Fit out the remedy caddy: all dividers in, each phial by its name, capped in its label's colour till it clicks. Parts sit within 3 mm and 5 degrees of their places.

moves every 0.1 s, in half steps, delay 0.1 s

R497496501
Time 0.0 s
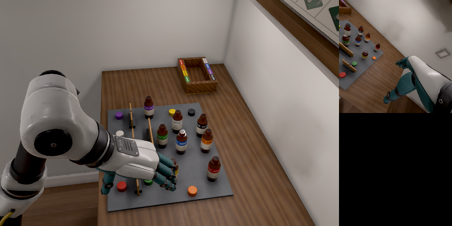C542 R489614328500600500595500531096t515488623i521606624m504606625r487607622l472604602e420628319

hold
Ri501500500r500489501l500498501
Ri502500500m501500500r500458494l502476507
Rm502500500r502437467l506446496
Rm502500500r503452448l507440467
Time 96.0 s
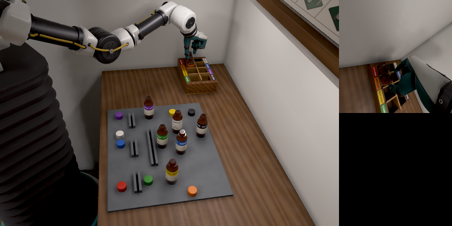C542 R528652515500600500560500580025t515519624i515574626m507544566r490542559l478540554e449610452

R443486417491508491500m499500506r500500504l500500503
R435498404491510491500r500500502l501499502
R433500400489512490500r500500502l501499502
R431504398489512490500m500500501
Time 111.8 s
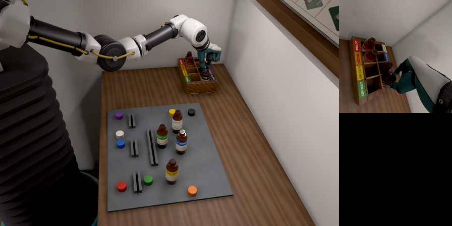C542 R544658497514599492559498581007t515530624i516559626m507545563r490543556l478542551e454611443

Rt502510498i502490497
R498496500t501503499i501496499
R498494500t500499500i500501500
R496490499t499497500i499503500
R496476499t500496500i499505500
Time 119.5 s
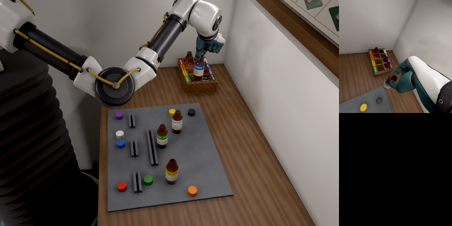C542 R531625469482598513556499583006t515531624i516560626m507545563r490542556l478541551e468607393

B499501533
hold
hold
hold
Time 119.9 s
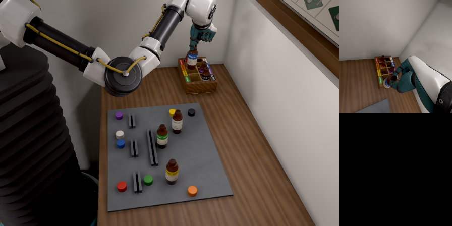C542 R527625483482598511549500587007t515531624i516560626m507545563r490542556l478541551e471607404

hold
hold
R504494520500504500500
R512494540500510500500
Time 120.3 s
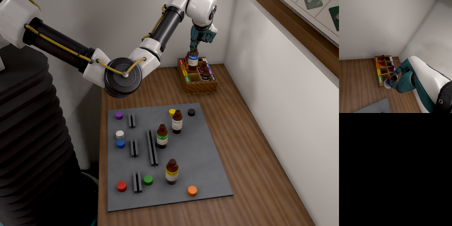C542 R528625482482598511549499587007t515531624i516560626m507545563r490542556l478541551e471607404

R523494569500516500500
R530494586501520498500
R534494600501522498500
R533498602499524497500
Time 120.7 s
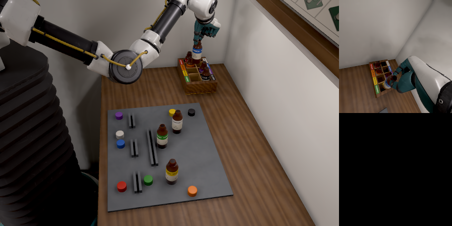C542 R533625496483598514559499581006t515531624i516560626m507545563r490542556l478541551e469610422

R532514599498524499500
R529534590499524497500
R521558568501524498500
R513568542501522496500
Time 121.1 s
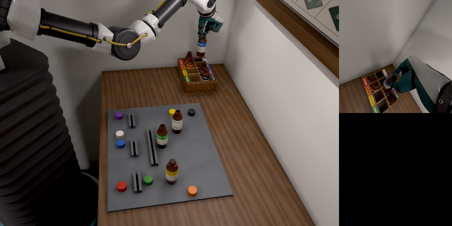C542 R539629515485598515570500571006t515531624i516560626m507545563r490542556l478541551e465604447

R506560519501516498500
R502544507501512498500
R498520499
hold
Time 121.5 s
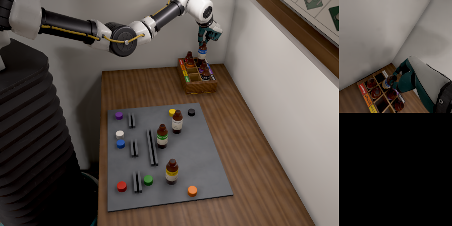C542 R541641519487598517577499563006t515531624i516560626m507545563r490542556l478541551e462604452

hold
hold
hold
hold
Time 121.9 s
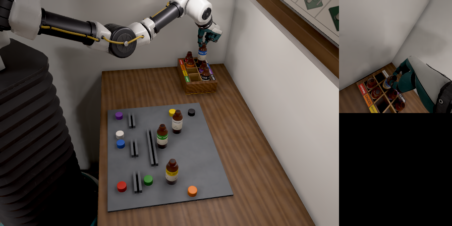C542 R541641519487598517578499563006t515531624i516560626m507545563r490542556l478541551e462605452

hold
hold
R497494497
hold
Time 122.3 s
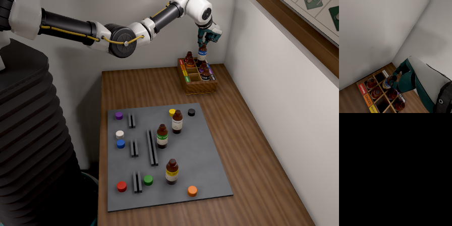C542 R541641519487598517578499563006t515531624i516560626m507545563r490542556l478541551e462605452

hold
hold
R494504500
R491514501499500497500
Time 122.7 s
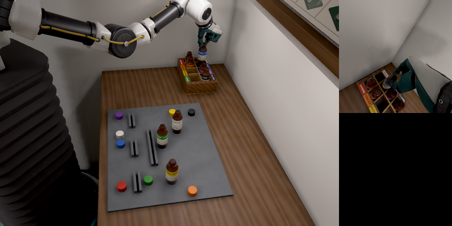C542 R541641519487598517578499563006t515531624i516560626m507545563r490542556l478541551e462605452

R491524501t503514496m500500499r500501499
R494528500
R496538499
R498548499
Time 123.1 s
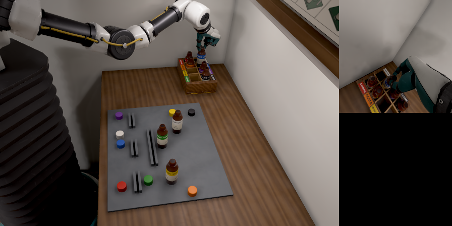C542 R540647519488598517577499563007t516531624i516560626m507545563r490543556l478542551e460607452

R496546499
R496534499
R496520499
R496514499
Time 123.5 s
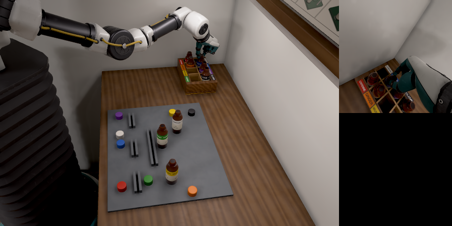C542 R541656519488598517577499563007t516531624i516560626m507545562r490543556l478542551e460608453

hold
hold
R496498499
hold
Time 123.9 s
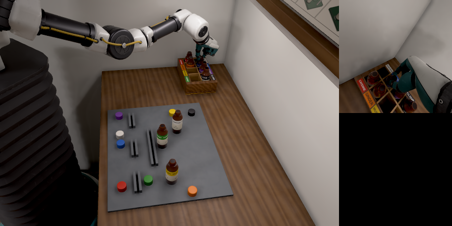C542 R541658519488598517577499563006t516531624i516560626m507545562r490543556l478542551e460607453

hold
R496496499t500507498i501493498
R496494499t499500500i500499500
Rt500498500i500502500
R496492499t500496500i499504500
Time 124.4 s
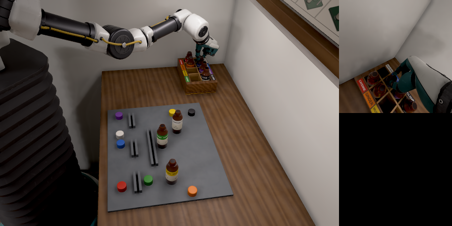C542 R541658519488598517577499563008t516529625i515561626m507545562r490543556l478542551e460607453

R496484499t500491499i499512499m500500502r500499502l500499501
R495474496500502500500t500489500i500513500m500499507r500498506l501498505
R494460485497506497500t499494500i500509500m500499505r500499504l500499504
R492452468494510494500i500503500m499500506r500497504l500499502
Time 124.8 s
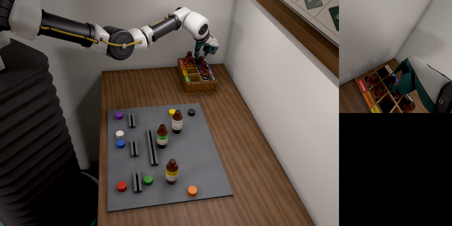C542 R540655519488598517578499563024t516520624i515573626m507544567r490541559l478540554e460608453

R490456437488518492500m499500506r500498504l501499504
R486468411484522490500
R485480396480526489500l501500504
R487484394480526491500r500501501
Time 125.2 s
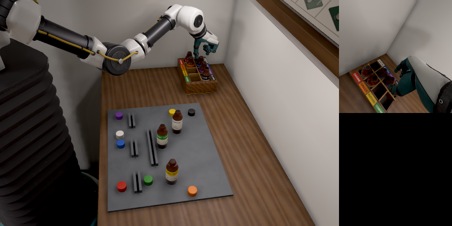C542 R539648506496599510585498553025t515519624i515575625m506543573r490539564l479539558e458617444

R487488401482524492500i500499500r500501501l500500501
R489488414483522494500r500501501
R491492434485516495500r500500501
R494492456491512497500r500500501
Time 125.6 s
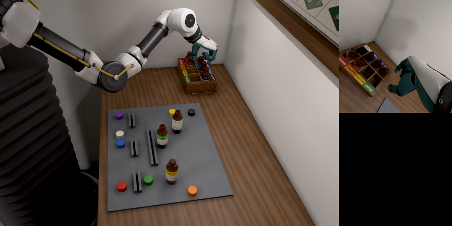C542 R538646487502600498592499538025t515519624i515575626m506543574r490540565l479539559e456624430

R496494475494506498500
Rm500500501
hold
hold
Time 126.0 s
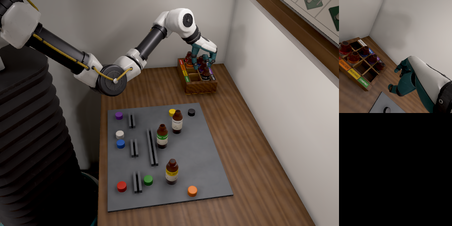C542 R537645482503600495594499535025t515519624i515575626m506543574r490540566l479539560e456625427

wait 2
B500500496
B500500485
B500499468
B500499451
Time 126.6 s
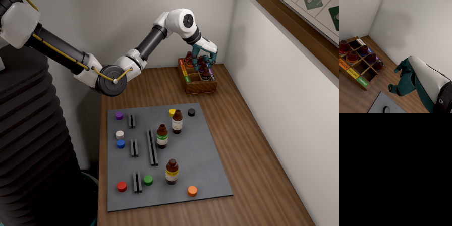C542 R538646480503600494594499534025t515519624i515574626m506543574r490540566l479539560e456625426

B500499439
B500499430
B500498427
B500499429
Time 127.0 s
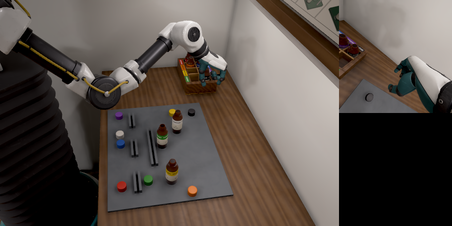C542 R543646450502600494598499518025t515519624i515574626m506543574r490540566l479539560e453625410

B500499434
B500499445
B500499459
B500500476
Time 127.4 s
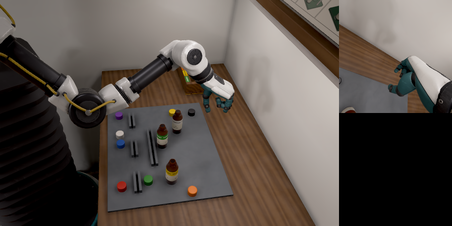C542 R543645416501600494600499499025t515519624i515574626m506543574r490540566l479539560e447625393

hold
hold
hold
hold
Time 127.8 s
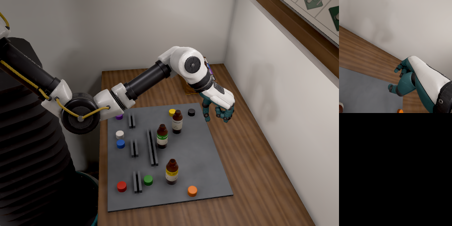C542 R542645408501600494600499495025t515519624i515574626m506543574r490540566l479539560e445625389

hold
hold
R483498487496504500500
R468502474494508500500
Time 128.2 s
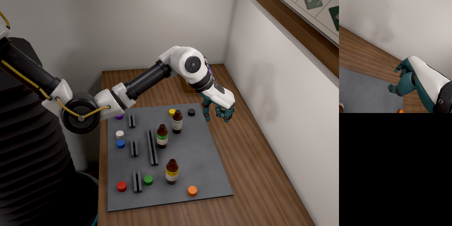C542 R542646408501600494600499495025t515519624i515574626m506543574r490540566l479539560e445625389

R448506456490514501500
R435508445486516501500
R427510436484518503500
R422512432482520505500
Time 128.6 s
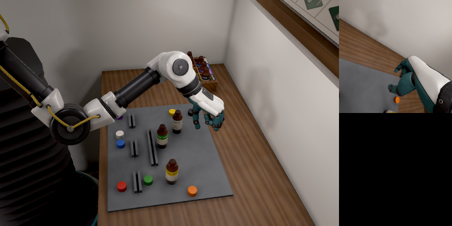C542 R532647399499599486599499486025t515519624i515574626m506543574r490540566l479539560e440628382

R422512430482522505500
R422512430482522505500
R429510437484518505500
R437508445486516505500
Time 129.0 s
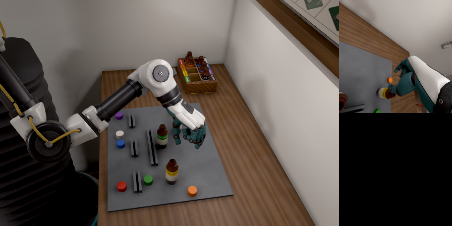C542 R517650384494597476596499472025t515519624i515574626m506543574r490540566l479539560e431629367

R452506458488514505500
R468504472492510505500
R483500487
hold
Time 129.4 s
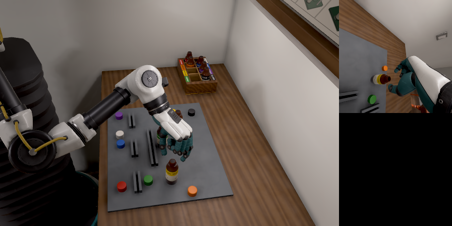C542 R508652376489595470593500464025t515519624i515574626m506543574r490540566l479539560e425626357

hold
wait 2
R500498502
R500500504
hold
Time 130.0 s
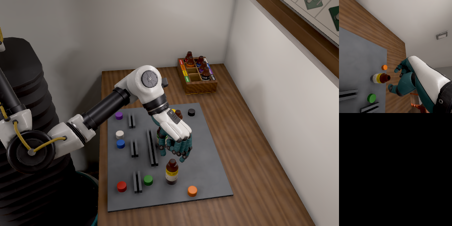C542 R508652376488595470593500464025t515519624i515574626m506543574r490540566l479539560e425625356

R500498504
hold
R500496502
hold
R500504502t500505500i500494500
R500520502
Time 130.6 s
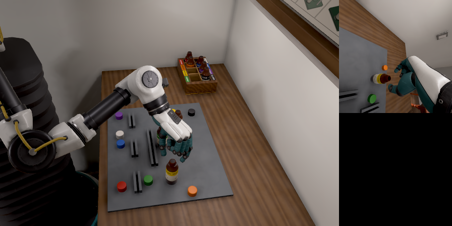C542 R508652376488595470593500464025t515519624i515574626m506543574r490540566l479539560e425626357

R498530502t500505500i500494500
R498530502t500504500i500494500
R498518502t500504500i500494500
R498508502t500504500i500494500
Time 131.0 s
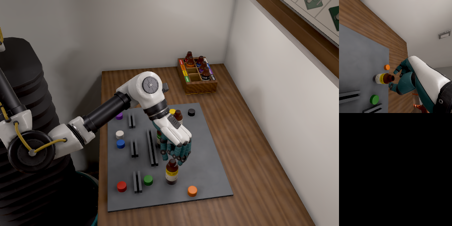C542 R508657376488595470593500464015t515525624i515567626m506543574r490540566l479539560e424628359

Rt500505500i501494500
Rt500505500i501494500
Rt500505500i500498500
Rt500504499i500494498m500500499
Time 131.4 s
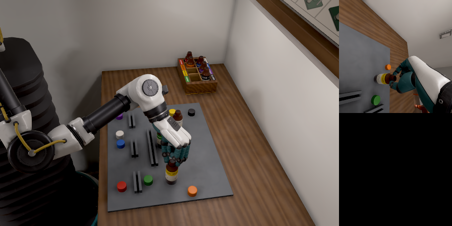C542 R508658376488595470593500464008t515529625i516561626m506543574r490540566l479539560e423629359

Rt501509497i502489496m500500497r500501498l500501498
Rt501513496i502485495r500500497l501500497
Ri502487496m500500497r500500497l501500497
Rt501514496i502487496m500500497r500500497l501500497
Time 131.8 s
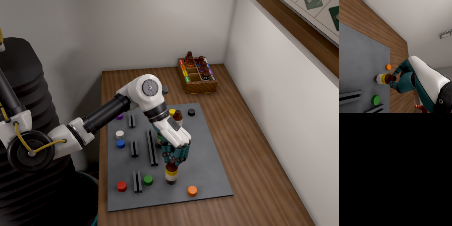C542 R508659376488595470593500464007t515530625i516560626m506544572r490540564l479539558e423629359

Rm500500497r500500497
R500492502m500500497r500500497l500500498
R500472502500494500500m500500497r500500497l500500498
R500446504500488500500
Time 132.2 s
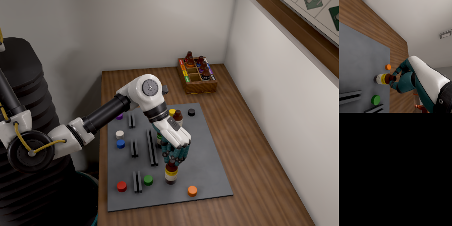C542 R508658376488595470593500464007t515530624i516560626m506544569r490540560l479539555e423629359

R499418512500478500500m500500497r500501498l500501498
R500400528500472500500
R505400558500466500500t502514496m500500497r499501498
R511414585500464500500
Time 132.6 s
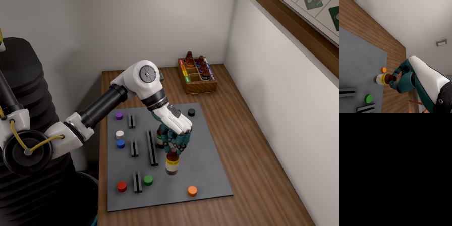C542 R509645378492595469597500477007t515530624i516560626m506544565r491541558l479540552e427620351

R517438609500462500500m500501498r500501499l500501499
R520456619500464498500
R520474623500464500500
R518482623498462500500r499501499
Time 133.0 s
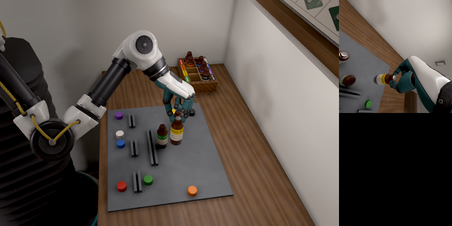C542 R512632397501595468600500501007t515530624i516560626m506545563r490542557l478541551e433629373

R518490623498462500500
R516496623500462498500
R516500621500464498500
R516500621500464498500
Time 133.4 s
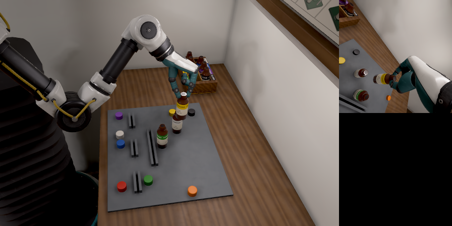C542 R516630421508595469597500526007t515530624i516560626m506545563r490542556l478541551e434634403

R518500623500462500500
R518498623502462500500
R518500621502464500500
R516500619502464498500
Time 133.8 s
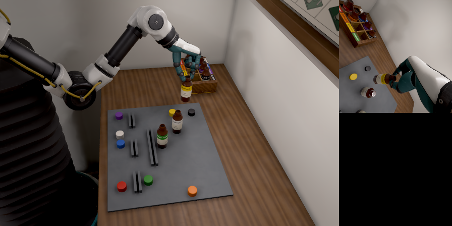C542 R520631445516594471587500549007t515530624i516560626m506545563r490542556l478541551e434630422

R516500619502464498500
R516498621502462500500
R516498621502462500500
R518500621502462500500
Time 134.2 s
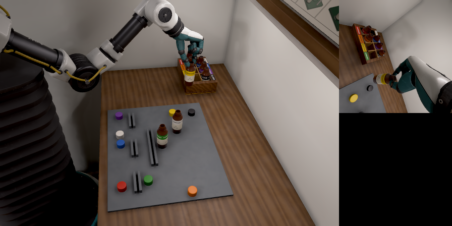C542 R524632469522595477572500569007t516530624i516560626m506545563r490542556l478541551e434624436

R518502619502464498500
R518506619502464498500
R515518607502466500500
R513530591502470500500
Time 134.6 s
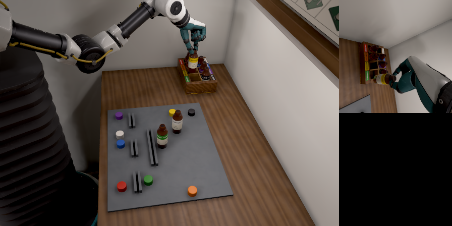C542 R529633493528595483553500585007t516530624i516560626m506545563r490542556l478541551e438612446

R507538562502476500500
R502536530502482498500
R499524508
hold
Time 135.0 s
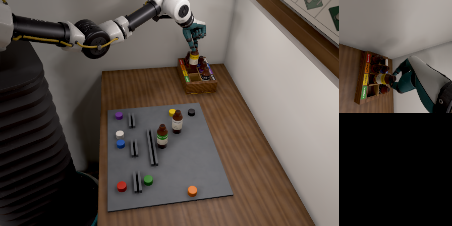C542 R531640507530595489537500593007t516530624i516560626m506545563r490542556l478541551e442604450

R496498500500500500500
hold
R498496500
hold
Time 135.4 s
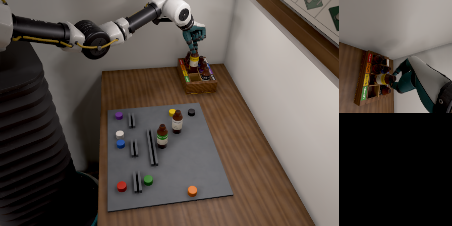C542 R531642507531595489536499593007t516530624i516560626m506545563r490542556l478541551e442604450

R498500498
R498508498502500500500
R498518498502500502500
R496526498
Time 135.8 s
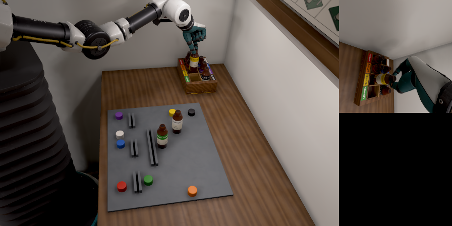C542 R531642507530595489536499593007t516530624i516560626m506545563r490542556l478541551e442604449

R496534500
R496548500
R498550500
R498540500
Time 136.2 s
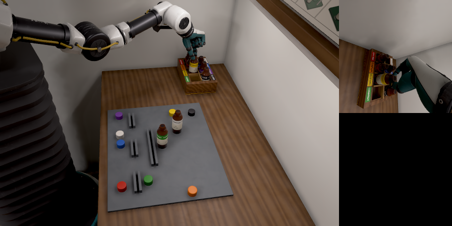C542 R531650507529595490536499593007t516530624i516560626m506545563r490542556l478541551e442605449

R498524500
R496516500
R496510500
hold
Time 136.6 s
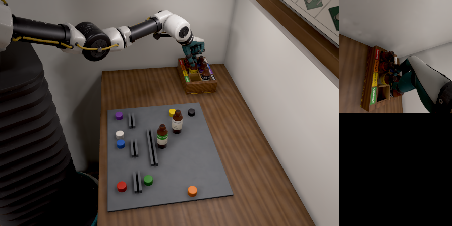C542 R531657507529595490536499593007t516530624i516560626m506545563r490542556l478541551e442605448

hold
hold
hold
Rt501507498i501493498
R496498498t501500500i500499500
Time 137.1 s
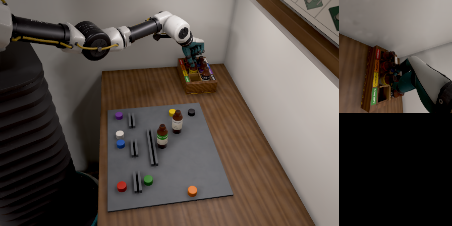C542 R531658507530595490536499593007t515530624i516560626m506545563r490542556l478541551e442605449

R496496498t500498500i500502500
R496492500t500496500i500504500
R498482500t500490499i500512499m500500502r500499502l500499502
R496470496500502498500t500490500i499514499m500497504r501497503l501497503
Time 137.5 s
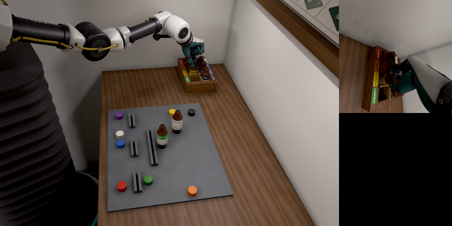C542 R531657507529595490536499593013t515526624i516563626m506545563r490542556l478541551e442605448

R490458479500508498500t500495500i499509500m500499506r500499506l500498505
R480458453500514500500m500500506r500500504
R470470424500520500500m500500506r500500503l501500502
R464486403500524500500m500500505r500500502l501500502
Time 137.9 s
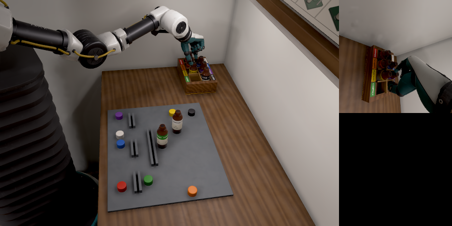C542 R529650501529595488541498591025t515519624i515575626m506544570r490540562l478539556e439611447

R461498391498526500500r500500502
R463500389498526500500r500500502l500500502
R461502391498526500500m500500501r500500502l500500502
R461500391498526502500r500500502
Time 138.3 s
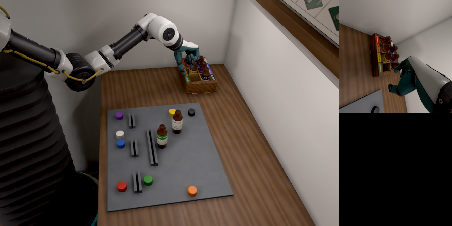C542 R522650479527595483556498583024t515520624i515575626m506543574r490540564l479539558e430626437

R461500391498526502500
R463500389498526500500
R461502389498526500500
R461502391498526500500
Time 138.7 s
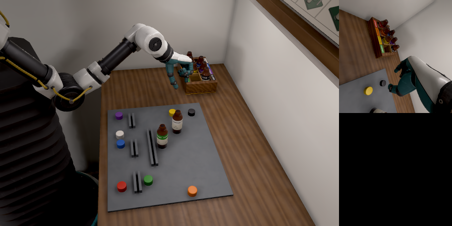C542 R515651458524595479570499572024t515520624i515575626m506543574r490540566l478539559e423636424

R463502393498528500500
R463500391498528500500
R463500391498526502500
R461500393498524502500
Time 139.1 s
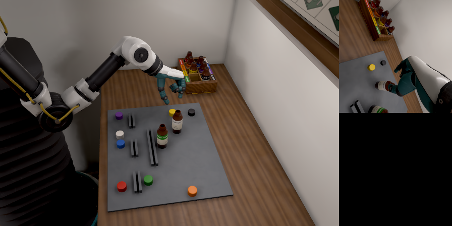C542 R508651436520595474582499558024t515520624i515575626m506543574r490540566l478539559e417642407

R464500401498524500500
R469500410498522500500
R476500432500518500500
R484498453500512502500
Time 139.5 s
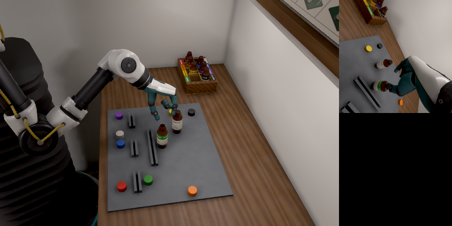C542 R501652416515594471590499544024t515520624i515575626m506543574r490540566l478539559e413642385

R490498479
R496498494498502500500
hold
hold
